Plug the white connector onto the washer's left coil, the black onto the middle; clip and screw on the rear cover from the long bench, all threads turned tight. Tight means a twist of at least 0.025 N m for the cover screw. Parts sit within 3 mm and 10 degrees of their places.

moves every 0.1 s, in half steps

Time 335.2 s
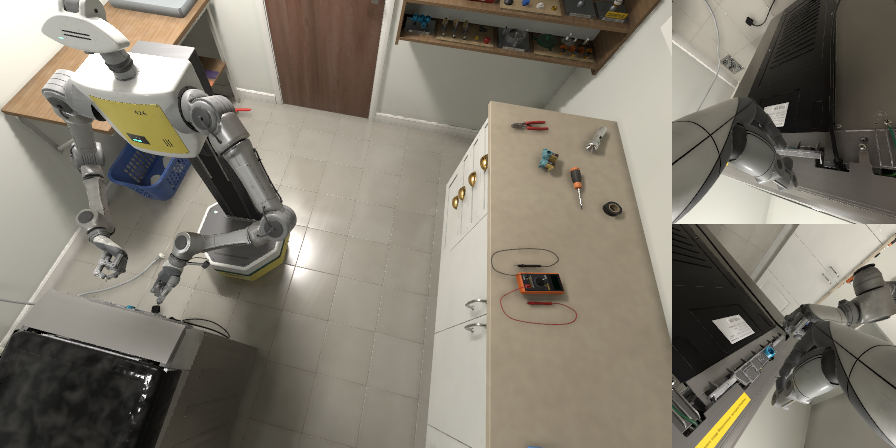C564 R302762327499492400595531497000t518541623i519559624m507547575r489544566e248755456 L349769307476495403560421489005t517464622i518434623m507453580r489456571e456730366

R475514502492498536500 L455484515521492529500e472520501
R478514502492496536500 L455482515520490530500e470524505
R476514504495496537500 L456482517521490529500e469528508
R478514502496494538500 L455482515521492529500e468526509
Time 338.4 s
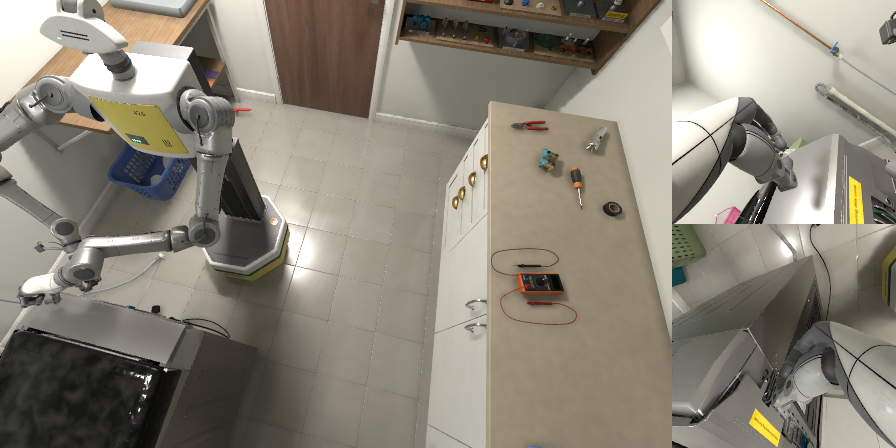C564 R276777320538500407501600500000t518541623i519559624m507547575r489544566e210699412 L271745301456577454584554510005t517464622i518434623m507453580r489456571e390741365

L499496484
L502498496
hold
L502498503501500502500
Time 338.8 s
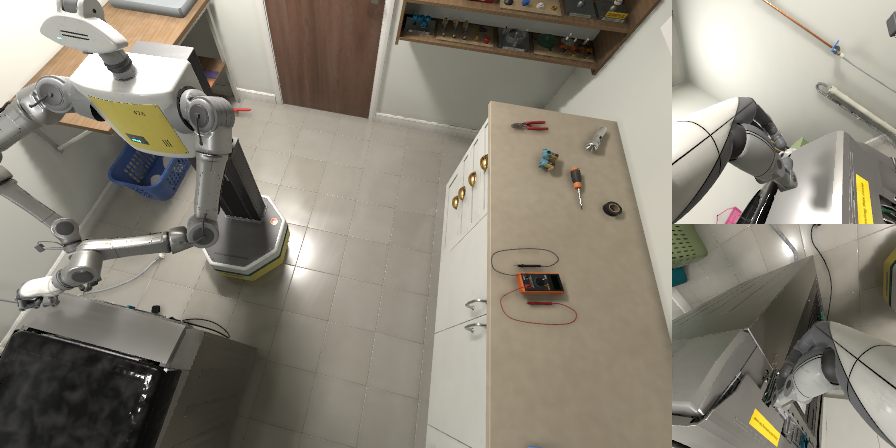C564 R276777320538499407500600499000t518541623i519559624m507547575r489544566e210699413 L271745300456577454584554510005t517464622i518434623m507453580r489456571e390740364

hold
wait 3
R506496501 L506498501
R507496500
L506498501
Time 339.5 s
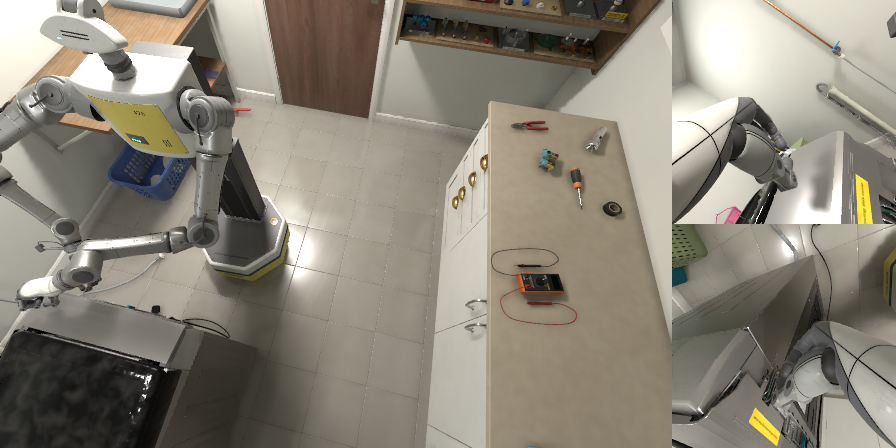C564 R277776320538499407500600499000t518541623i519559624m507547575r489544566e210699412 L272745300455577454583554510005t517464622i518434623m507453580r489456571e390740364

R504498502 L504498502
hold
hold
L509498506498500504500
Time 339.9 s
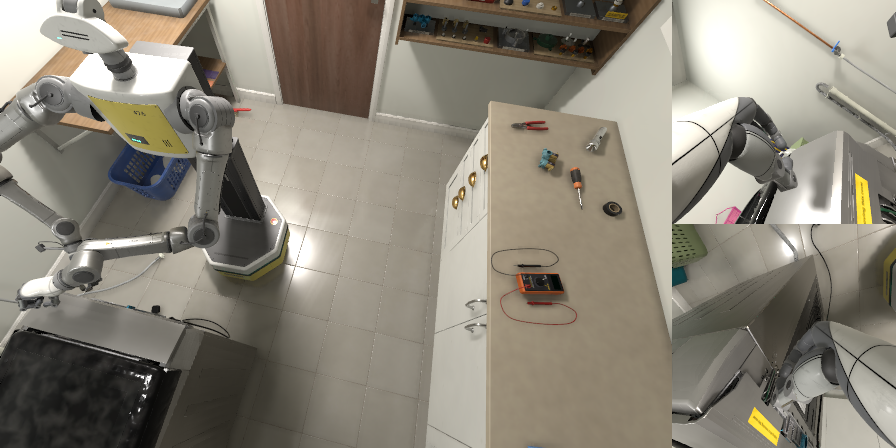C564 R277776320538499407500600499000t518541623i519559624m507547575r489544566e210699412 L272745300455577454583555510005t517464622i518434623m507453580r489456571e390740364

L518498512494500509500
L529498519486500516500
L535498525484498523500
L542498528482498528500
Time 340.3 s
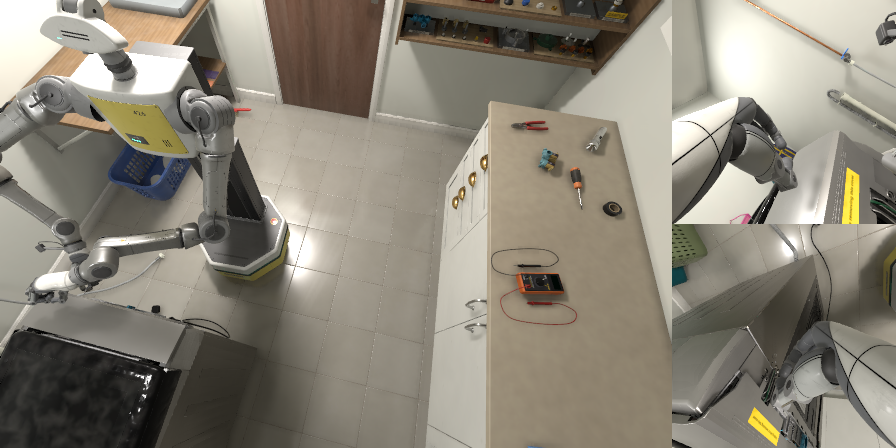C564 R277776320538499407500600499000t518541623i519559624m507547575r489544566e210699412 L277744304447566447576565505005t517464622i518434623m507453580r489456571e395747371

L544500531479500530500
L546502530477500531500
L544500531479500530500
L544500531479500530500
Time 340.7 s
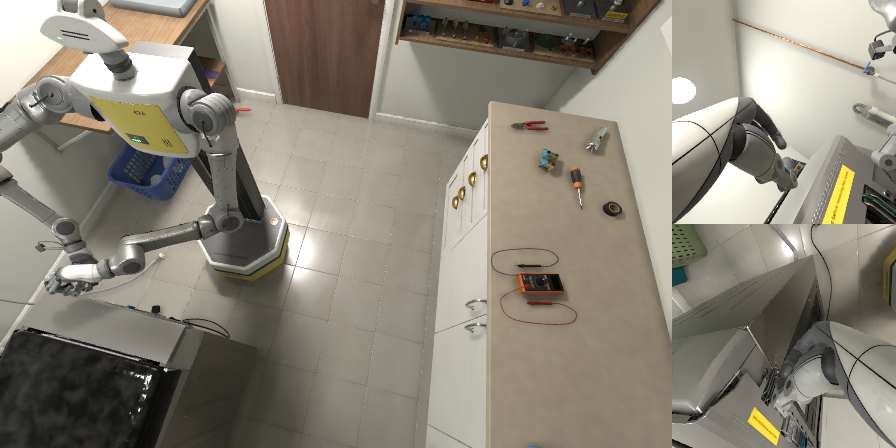C564 R277776320538499407500600499000t518541623i519559624m507547575r489544566e210699412 L285744310435545439560580494005t517464622i518434623m507453580r489456571e402757386

L543500529479498530500
L542502528479498530500
L538502526481500526500
L530500521486500519500
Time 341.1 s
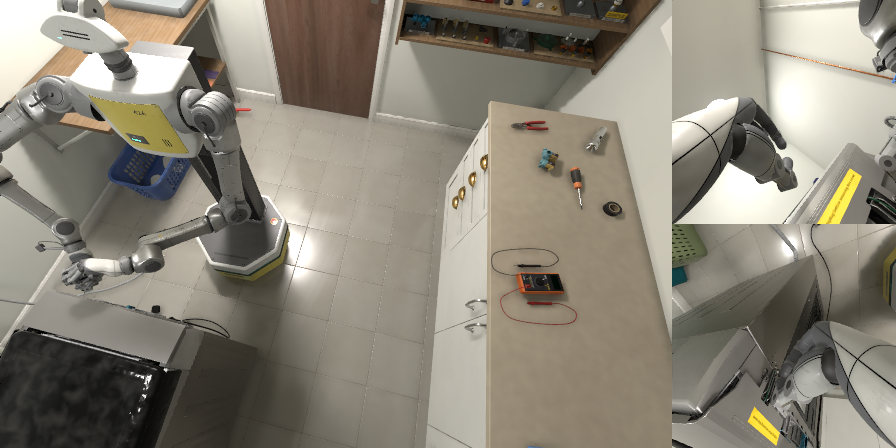C564 R277776320538499407500600499000t518541623i519559624m507547575r489544566e210699412 L293743315429523434544588483005t517464622i518434623m507453580r489456571e406762397

L520500513490500514500
L512500507
hold
hold
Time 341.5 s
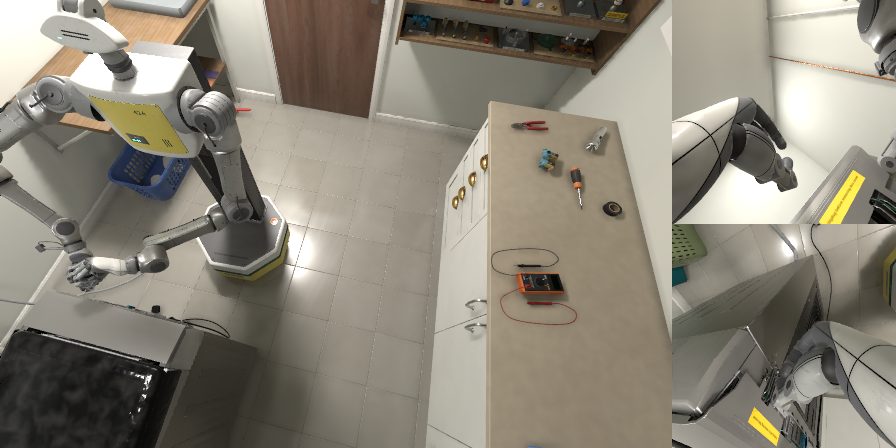C564 R277776320538499407500600499000t518541623i519559624m507547575r489544566e210699412 L295743316428517433540590480005t517464622i518434623m507453580r489456571e408762400

R502498499492498503500
R500500496482494505500
R497500492474492507500e507544526
R496500493473494506500
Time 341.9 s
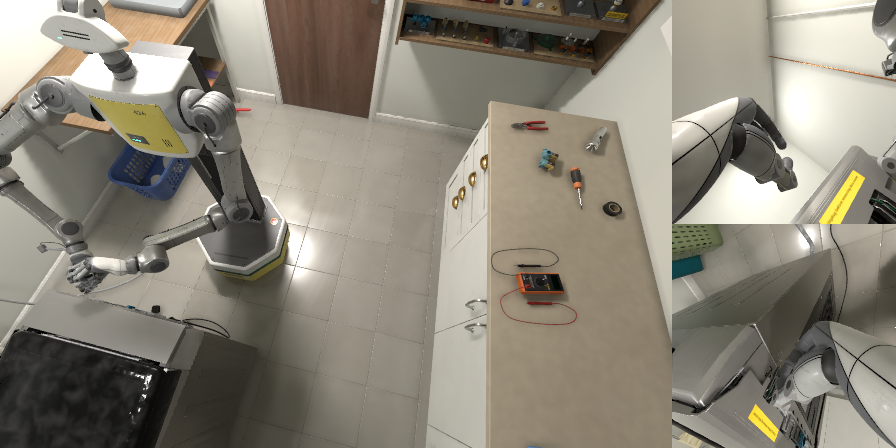C564 R276776318541488410497599486000t518541623i519559624m507547575r489544566e211705416 L295743316428517433540589480005t517464622i518434623m507453580r489456571e408762399

R498500494482496505500
R499500498492498503500
R502498499
hold
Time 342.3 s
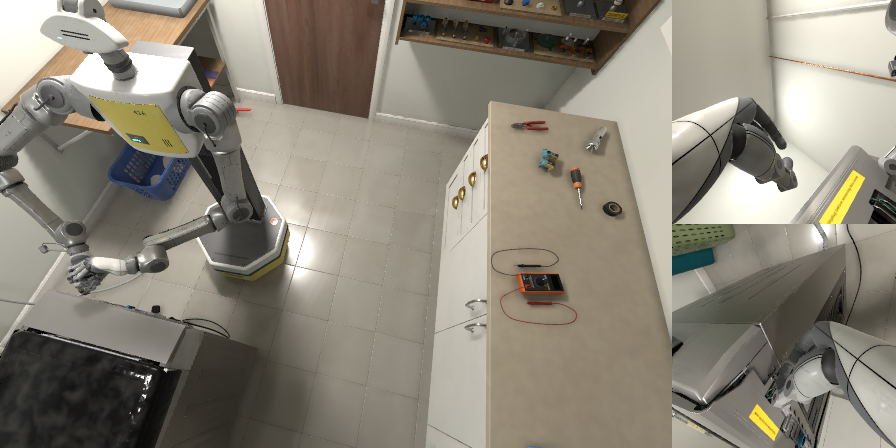C564 R276776318543484411496598480000t518541623i519559624m507547575r489544566e212709418 L295743316428517433540590480005t517464622i518434623m507453580r489456571e408762399

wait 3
R502498499
R501498497
R502496496
R502496496
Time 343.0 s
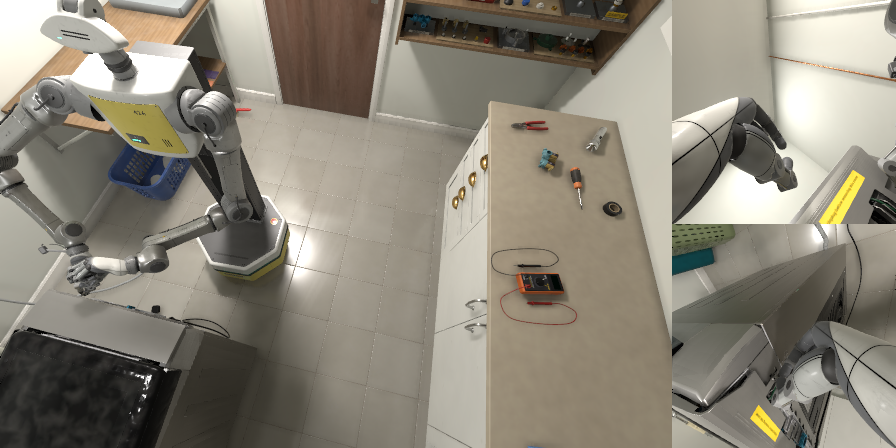C564 R276776317543484411496598480000t518541623i519559624m507547575r489544566e212709417 L295743316428517433540590480005t517464622i518434623m507453580r489456571e408762399

R501498494
R501498494497504499500
R502496496499510498500
R504498500500520496500
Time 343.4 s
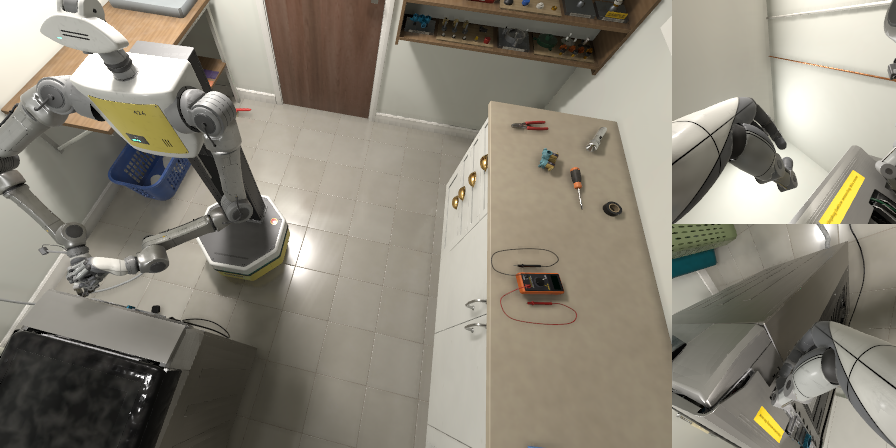C564 R275776316540483410496598480000t518541623i519559624m507547575r489544566e213710417 L295743316428517433540589480005t517464622i518434623m507453580r489456571e408762399

R507498500498530494500
R508500502498536494500
R508500502498536494500
R507498503498532494500i500497499
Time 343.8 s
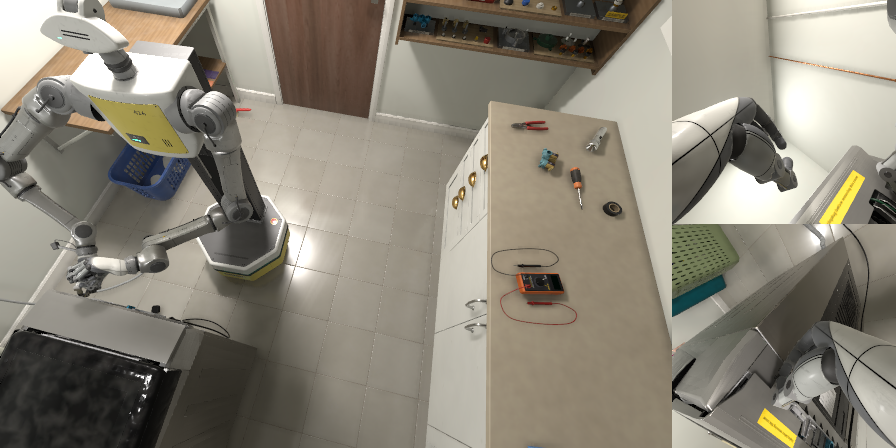C564 R275776315518481403496598480000t518542622i519559624m507547575r489544566e217716415 L295743316428517433540590480005t517464622i518434623m507453580r489456571e408762399

R507498503500524496500
R506498501499514498500
R504498502499506498500
hold
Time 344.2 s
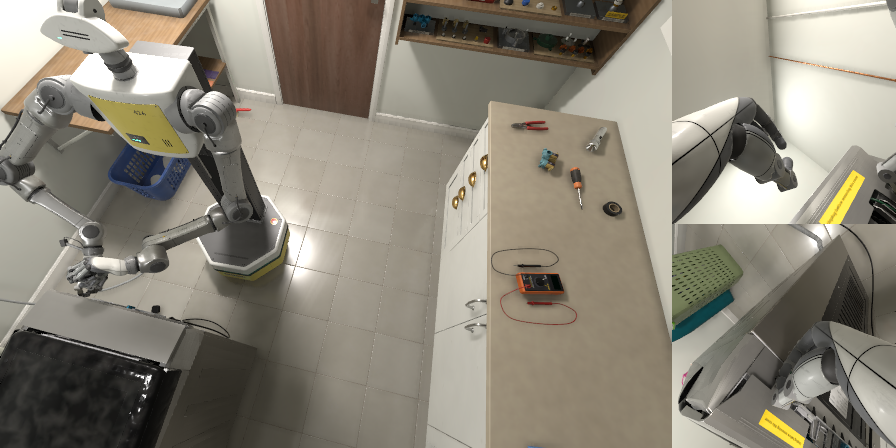C564 R275776315506480402496598480000t518542622i519559624m507547575r489544566e219719414 L295743316428517433540589480005t517464622i518434623m507453580r489456571e408762399

hold
Rt500501499i500499499 L518496512
Rt500501500i500501500 L536496522
Rt500499500 L558500534
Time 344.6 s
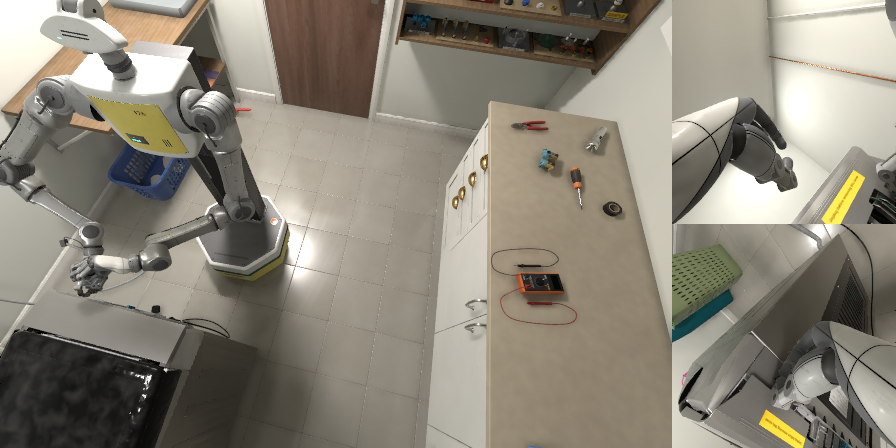C564 R275777315506480402496598480000t518542622i519559624m507547575r489544566e219719414 L298743318428518433540589480005t517464622i518434623m507453580r489456571e411763402

L571500540499500503500
Rt500498500i500502500 L579512527504496509500
R504498502t500498500 L583524506507494519500
R503498508t499495500i499506500 L585536488510492527500
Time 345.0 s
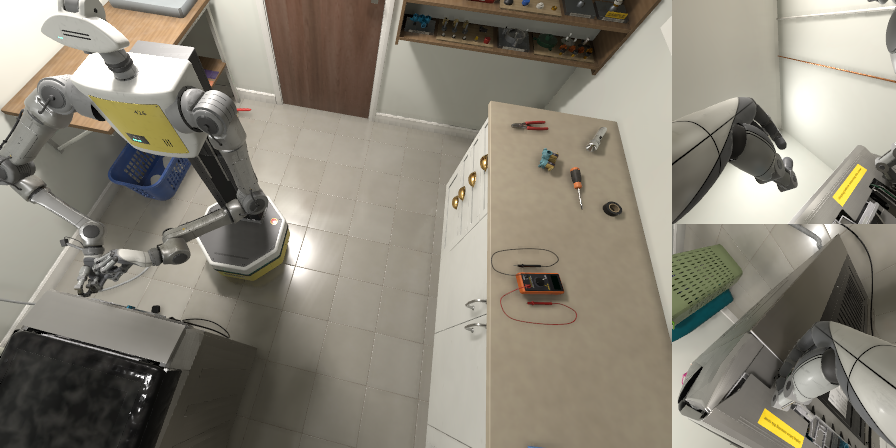C564 R276776315506480402496598480000t518540622i519561624m507547575r489544566e219719414 L314746323428515432535592484005t517464622i518434623m507453580r489456571e422765411

R504498514m500500502r500499502 L585542476512488530500
R506498517502508503500r500499504 L586546471513486532500
R509496518504516509500m500500502 L588548470514486533500
R513496516507522515500m500500502r500500503 L591550467516486535500
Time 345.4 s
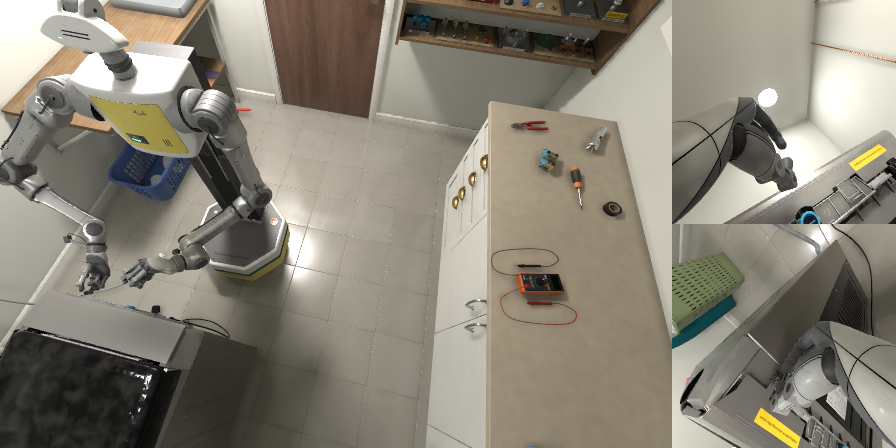C564 R276776318501482402492598481004t517536622i518566624m507547577r489543570e220721415 L332755318432506427514599495005t517464622i518434623m507453580r489456571e424766418

R512496511510528515500m500500502 L590550466516486535500
R512498511510532515500m500500502 L590548466516486535500
R510498512508532516500m500500502 L589548469516486532500
R510498512509532518500e549534469 L589548469516484532500
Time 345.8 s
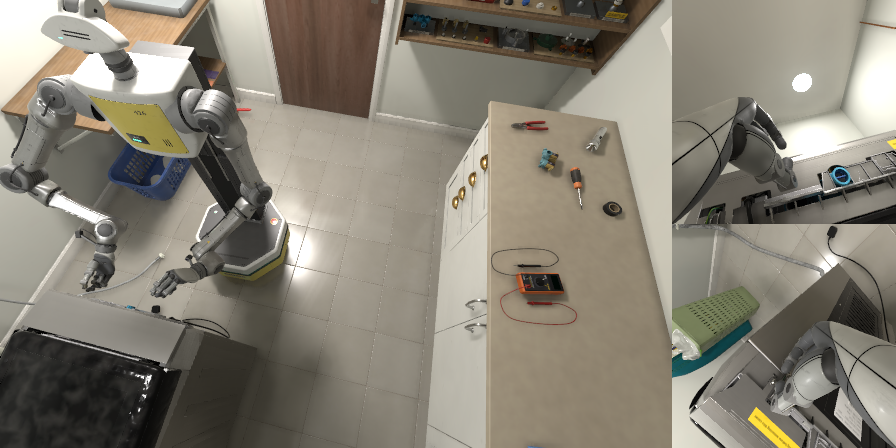C564 R277777321483487402478597491005t517536622i518566624m507547579r489544571e227728410 L351765311438498422489599506005t517464622i518434623m507453580r489456571e423766420

R512498511511532517500e552534466 L588548470514484533500
R512498511511532517500e556536469 L584546467514486533500
R511498510508534516500 L576542467515488531500
R509498506508532516500 L552528462511490521500
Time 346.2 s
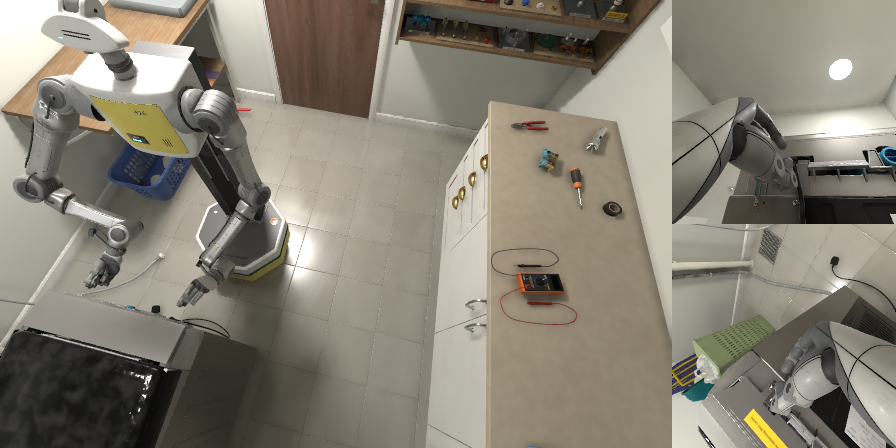C564 R278777323463491408466594505005t517536622i518566624m507547580r489544571e238735404 L368774304446493416466593514005t517464622i518434623m507453580r489456571e422766418

R507498503509528513500 L524516456506492513500
R501498487507520510500 L504506459
R495498470503512505500 L497500466
R493498467 L496498479
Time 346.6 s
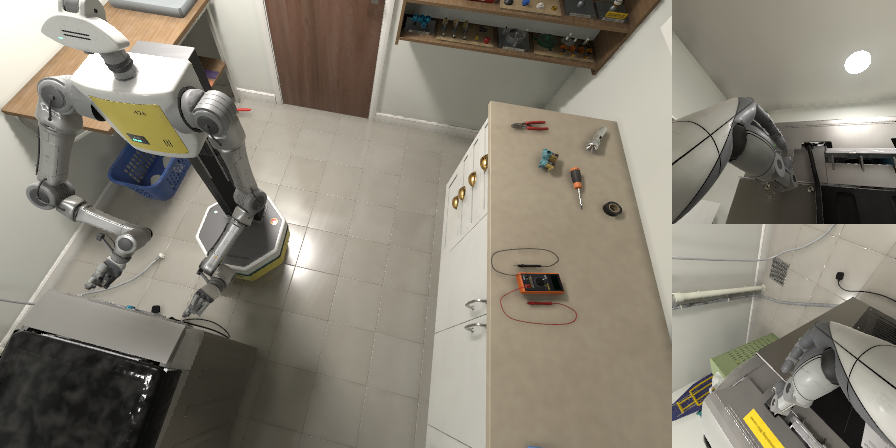C564 R278777320450492414460590514005t517536622i518566624m507547580r489544571e246738400 L371777295449492414460590515005t517464622i518434623m507453580r489456571e418765411

R494496473 L495498489
R495498484 L498498497
R497498492
hold
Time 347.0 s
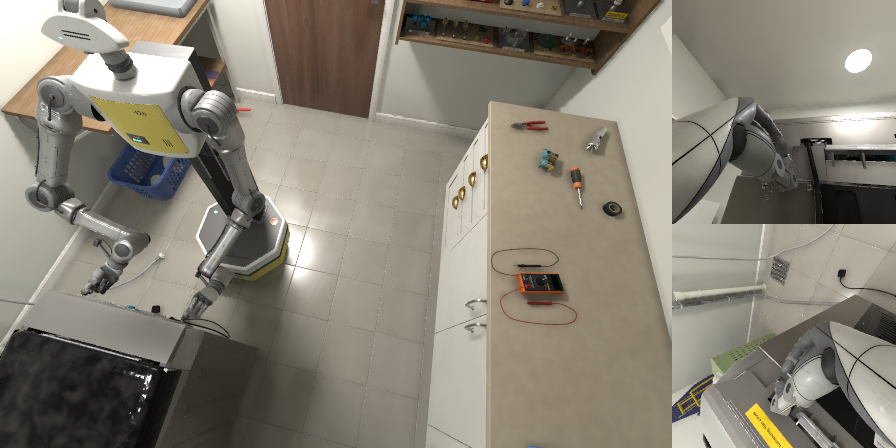C564 R277777316450492414460591515005t517536622i518566624m507547580r489544571e247737397 L371777294449492414460590515005t517464622i518434623m507453580r489456571e417765409

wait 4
R498498501 L498498501
hold
hold
hold
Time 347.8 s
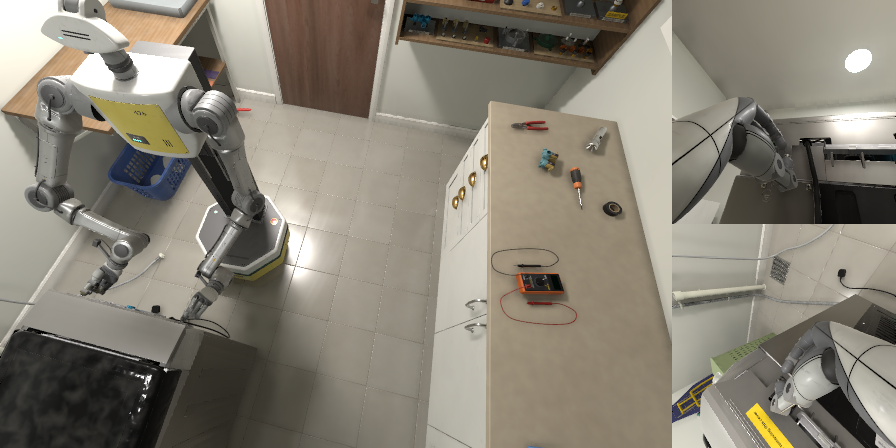C564 R276777316450492414460591515005t517536622i518566624m507547580r489544571e247737397 L370777293450492414460590515005t517464622i518434623m507453580r489456571e417765409

R499498498 L502498499
R500498496498500501500 L502498496
R498498494 L500498493
R497498492 L500498493
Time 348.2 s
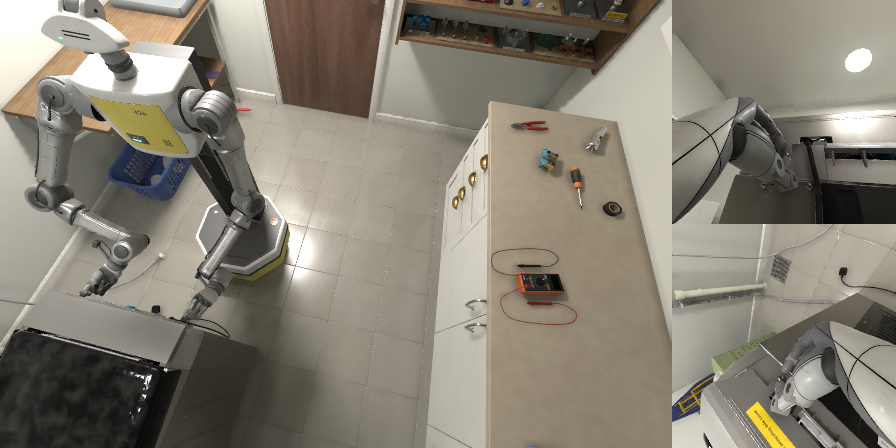C564 R276777314450491414460591514005t517536622i518566624m507547580r489544571e247737397 L370777292449492414460590515005t517464622i518434623m507453580r489456571e417765408

R497498492 L500498493502502499500
R498498494 L501498494
L500498496500500500500
Li500500501
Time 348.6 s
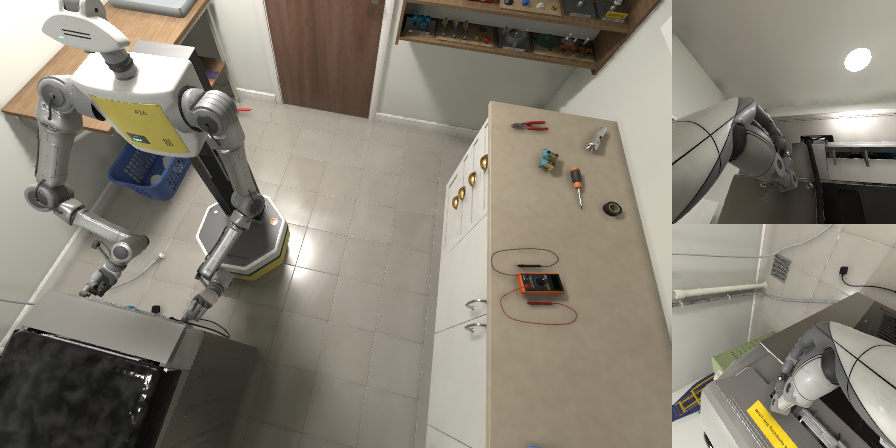C564 R276777314450491414460591514004t517537621i518566624m507547580r489544571e248736396 L371777291449493414460590516004t517464622i519435623m507453580r489456571e417764407

L499498498
Rt500498502
Li499499501
R498500494 Li499498501
L498498497i499498502
R497498492
Rt499497502
Li499497502
hold
R497500495 L498500497i499496502
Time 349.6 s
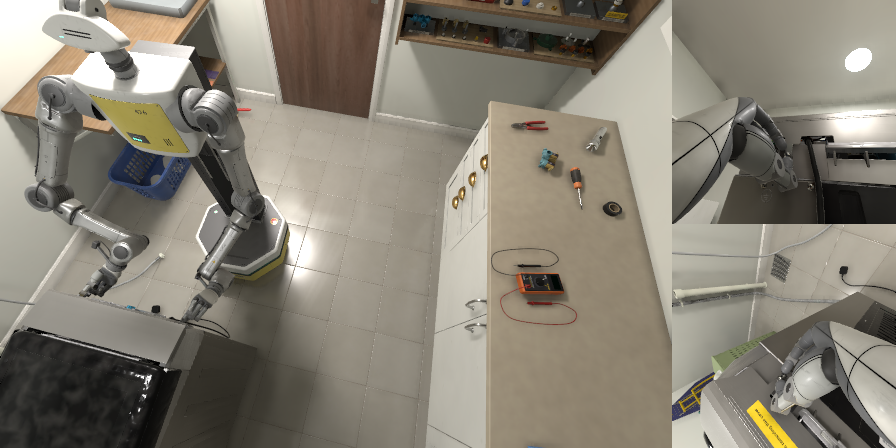C564 R276777314450491414460591514004t517537622i518566624m507547580r489544571e248736396 L371776291449493414460590516004t517464622i519435623m507453580r489456571e417764407

R499500503t499496503 L500500504
R502498511 L502498511i499496502
L502496511
R500496504 L502498506
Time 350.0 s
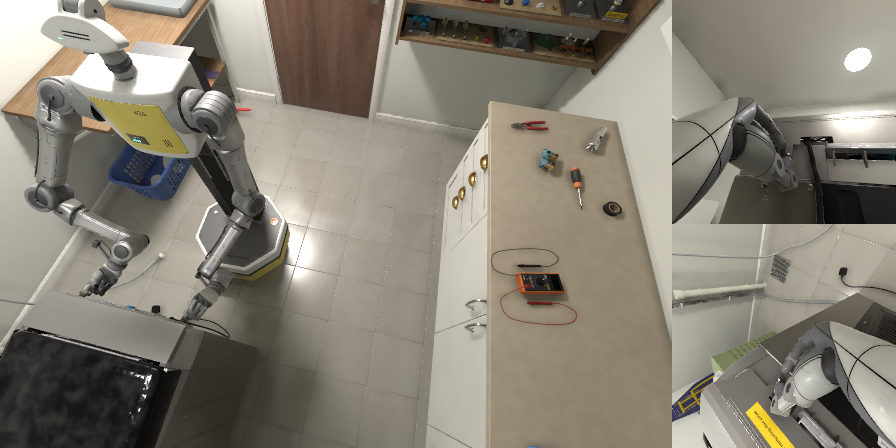C564 R276777315450491414460590514007t517534624i518566624m507547580r489544571e247737397 L371777292449493414461590516006t517464622i518432625m507453580r489456571e417765408

Rt500499499 Li500502499
Rt500500499
Rt500502498
Li500501499
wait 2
R501500502
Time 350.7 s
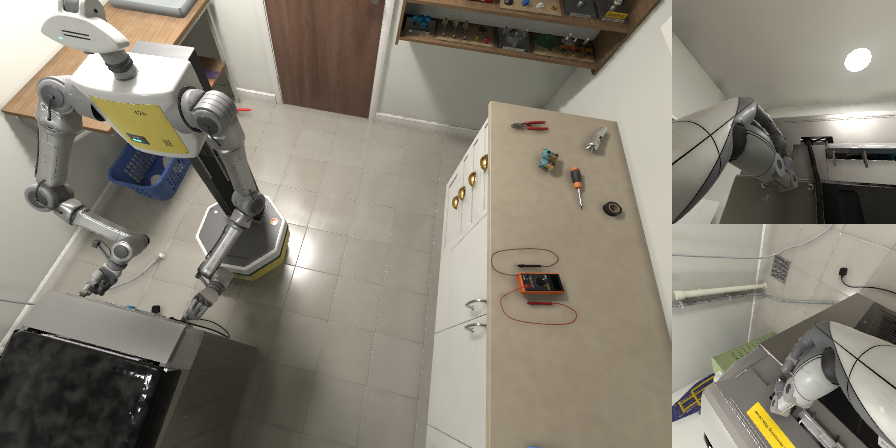C564 R276777315450491414460590514005t517535622i518566624m507547580r489544571e247737397 L371777292449493414460590516005t517464622i518434624m507453580r489456571e417765408

L499498503
hold
Rt500502500i500498500 Lt500498500i500502500
Rt501505500i501494500 Lt501495500i501505500
hold
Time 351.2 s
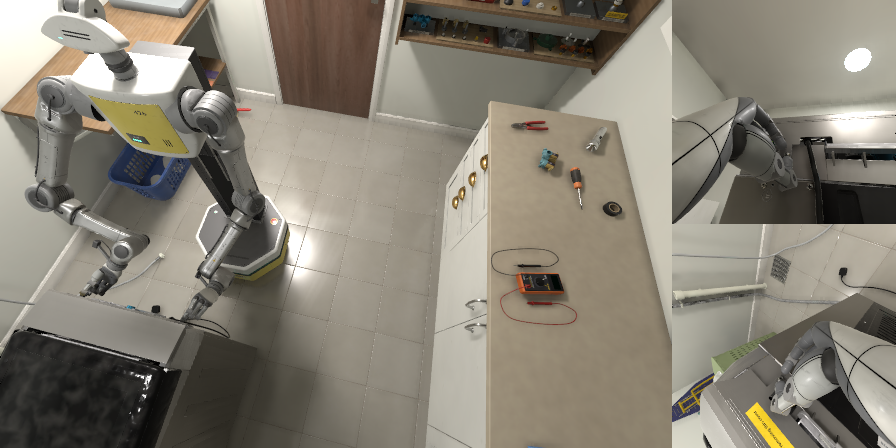C564 R276777315450491414460590514003t517537622i519565624m507547580r489544571e247737397 L371777293449493414460590516002t517463622i519435624m507453580r489456571e417765408

Rt501505500i501494500 Lt501495500i501505500
Rt501505500i501494499 Lt501495500i500505500
Rt501505500i501494499 Lt501495500i500505500
R501498502499500498500t500502499i500498499 L501496502499500498500t500499500i500505500
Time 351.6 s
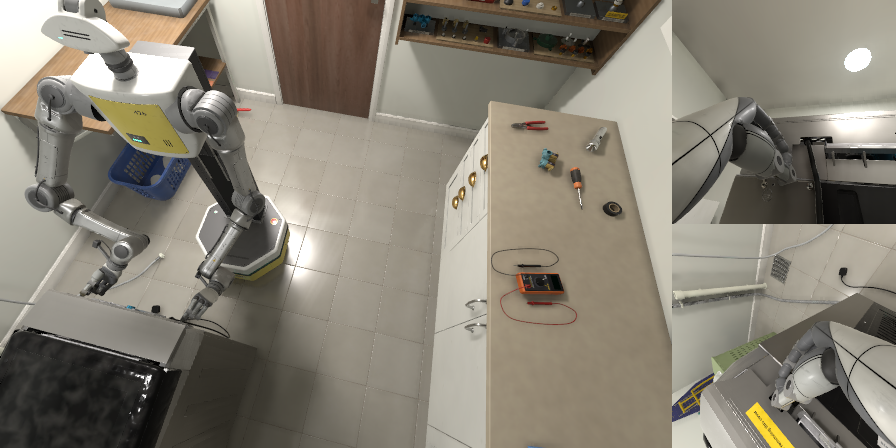C564 R276777315450491414460590514000t518541623i520558624m507547580r489544571e247737397 L371777293449493414460590516000t518458623i519441624m507453580r489456571e417765408

R500496500496500486500t501508496i501492495m500500498r500500498 L500496500496500486500t501494497i501505497
R500496500494500473500t502515493i503486491m500500496r500500497 L500496500493500474500t502486493i503512492m500500497r500500497
R500496500492500465500t502520490i504482488r500500497 L500496500493500467500t503478489i504518487
R501496502492500465500t502521490i504481487m500500497r500500497 L501494502492500465500t503478489m500500496r500500497
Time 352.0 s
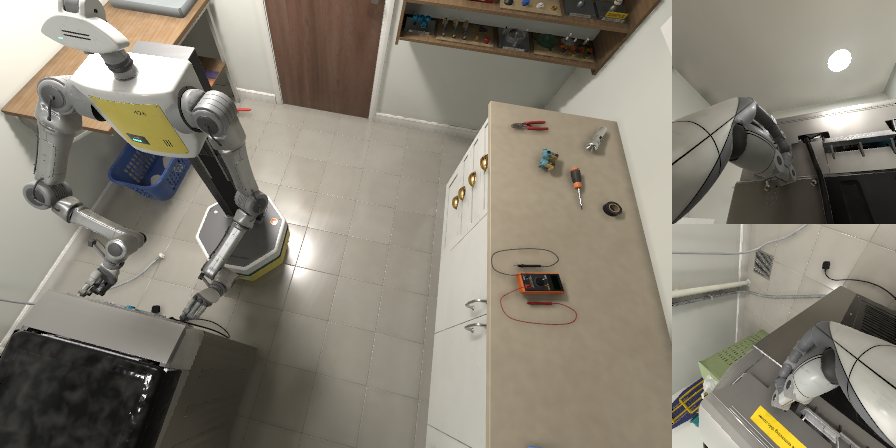C564 R276777315449496414475596511000t518541622i519558624m507547577r489544568e244737400 L371777292449498414475596513000t518458622i521442624m507453578r489456569e421764408

R501494502492500465500t502521490m500500497r500500497 L499494503490500466500t503478489i502519487m500500497r500500497
R498496501492500465500t502521490m500500497r500500497 L501494502490500466500t503477489m500500497r500500497
R498496501490500466500t502521490m500500497r500501497 L501494502492500465500t503477489m500500497r500500497
R498496501490500466500t502521490m500500497r500501497 L501494502492500465500t503477489m500500497r500499497
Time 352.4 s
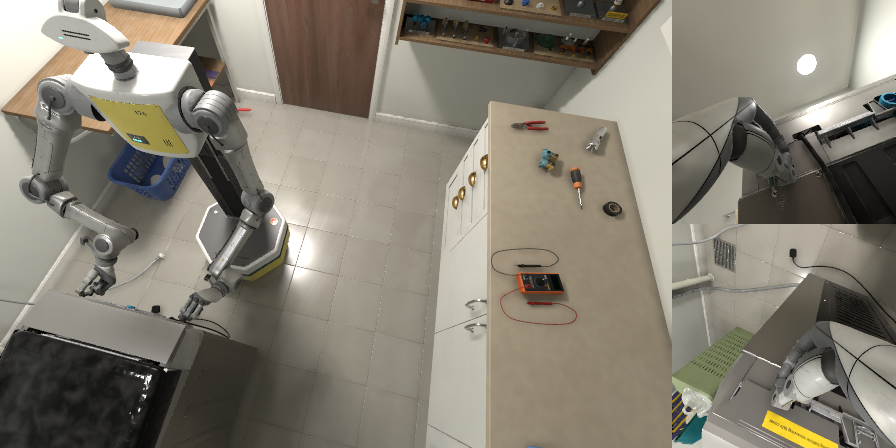C564 R276777315449504414501600505000t518541622i520558624m507547573r489544565e239736405 L371776292449506414501600507000t518458623i520442624m507453574r489456565e427764409

R498496501490500466500t502521490m500500497r500501497 L501494502490500466500t503477489m500500497r500499497
R498496501492500465500t502521490m500500497r500501497 L501494502490502466500t503477489m500500497r500499497
R497496502492498465500t502521490m500501497 L499494503490502466500t503477489m500500497
R497496502490498466500t502521490r500501498 L499494503490500466500t503477489i504519488m500499497r500499498
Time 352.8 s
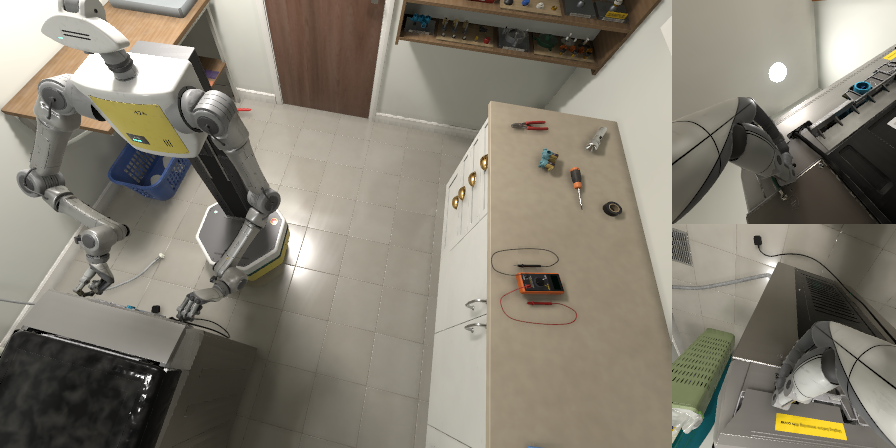C564 R276776315451512414526597499000t518541622i520558624m507547569r489545561e234735412 L371776292451514414526597501000t518458623i520442624m507453570r489455562e434763409

R497496502490500466500t502521490r500501499 L499494503490500466500t503477489
R497496502492500465500t502521490m500501499 L499494503492500465500t503477489r500499499
R497496502493500467500t502521490 L498494501492500465500t503477489
R497496502492500469500t502521490 L498494501492500469500t503477488
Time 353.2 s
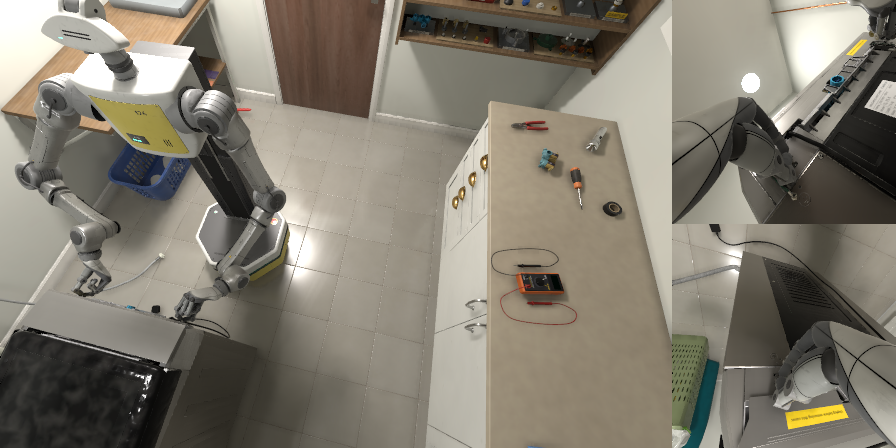C564 R276776315455519413549587493000t518542622i520558624m507549568r489546560e230735419 L371776292456521412550586495000t518458623i519442624m507452568r489454560e439761410

R497498502494500480500t502521490 L500494500495500482500t503477488
Rt502521490 Lt503477488
Rt502521490i504480487 Lt503477488
Rt502521490 L501496502498502501500t503477488
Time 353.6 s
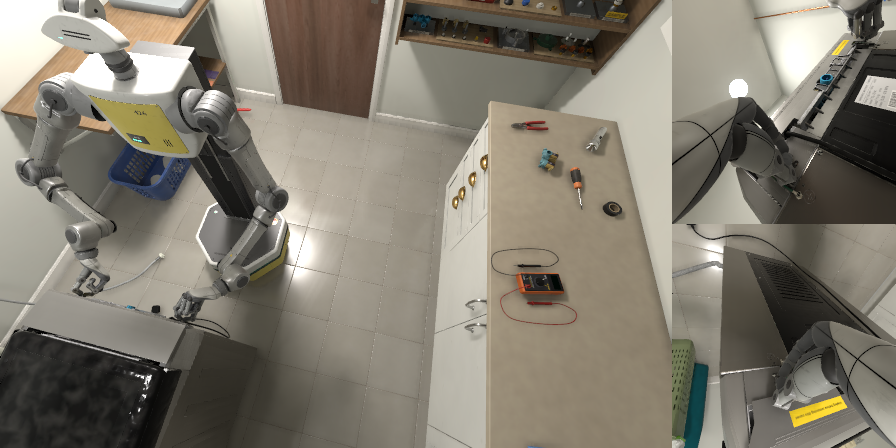C564 R276776315457521412557582491000t518542623i520558624m507549568r489546560e228735422 L370776292458523412557582494000t518458623i519442624m507452568r489454560e441761410

Rt502521490 Lt503477488
R498498501t502521490 Lt503477488
R498498501499500498500t502521490 L500494500499500498500t503477488
R498498501496500486500t502521490 L498494501496500486500t503477488
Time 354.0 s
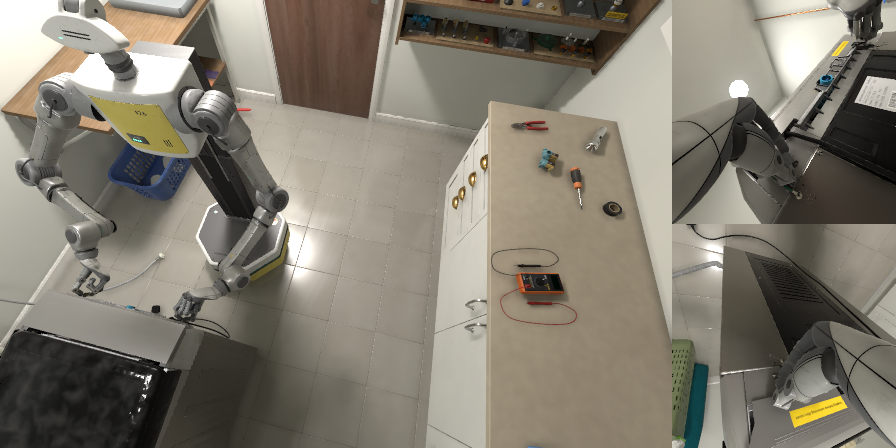C564 R276776315457521412558581491000t518542623i519558624m507549568r489546560e228735422 L370776292458522412558581493000t518458623i519442624m507452568r489454560e442760409

R497498502493500471500t502521490 L498494501493500471500t503477488
R497496502491500463500t502521490 L498494501491500463500t503477489
R497498502489500462500t502521490 L497494502489500462500t503477489
R497498502491500463500t502521489 L497494502489500462500t503477489
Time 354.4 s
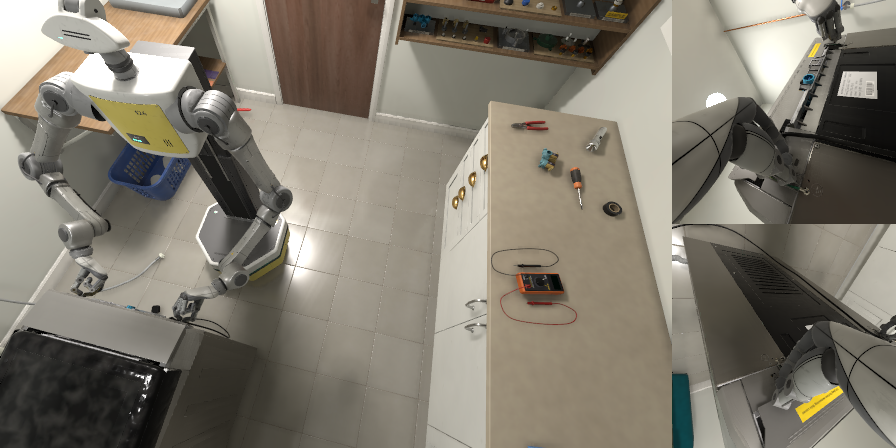C564 R276776315463526411575564487000t518542623i519558624m507549568r489546560e227736430 L370776293464527411576565489000t518458623i519442624m507452568r489454560e446759409

R497498502491500463500t502521489 L497494502491500463500t503477488
R497498502491500463500t502521489 L497494502491502463500t503477488
R497498502489500462500t502521490 L497494502491502463500t503477488
R496498500489500462500t502521490 L497494502491500463500t503477488i504518488
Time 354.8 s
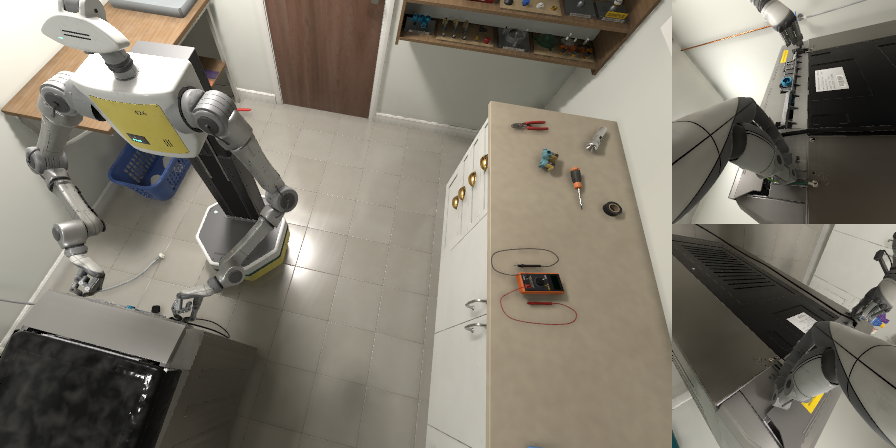C564 R276776315470529409590541484000t518542623i519558624m507549568r489546560e227738438 L370776293472530409590541486000t518458623i519442624m507452568r489454560e452755406

R496498500491500463500t502521490 L497494502491500463500t503477488
R496498500491500463500t502521490 L497494502491502463500t503477488
R497498502491500463500t502520490 L497496502491502463500t503477488
R497498502491500463500t502520489 L497496502489502462500t503477488
